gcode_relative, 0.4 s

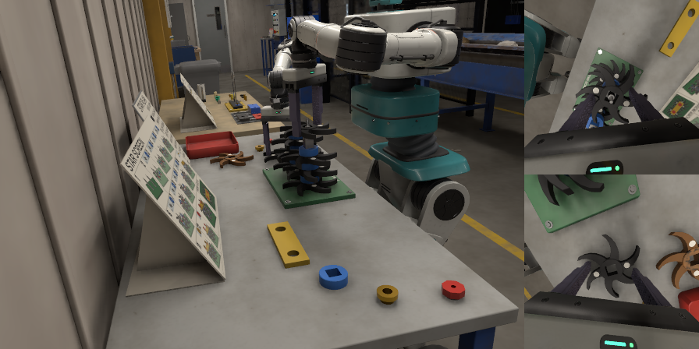R 339 -231 824, 0 0 -100, 88 -47 0, 97. L 341 98 988, 0 0 -100, 82 57 0, 80. Base. Camera 657 1160 1272, -16 -92 -35, -98 20 -8

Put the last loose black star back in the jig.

T1 G91 G1 X0.1 Y0.0 Z-8.5 A0.0 B0.1 C-0.8 S57.5
T2 G91 G1 X0.4 Y0.3 Z-30.0 A0.0 B0.0 C0.0 S70.7
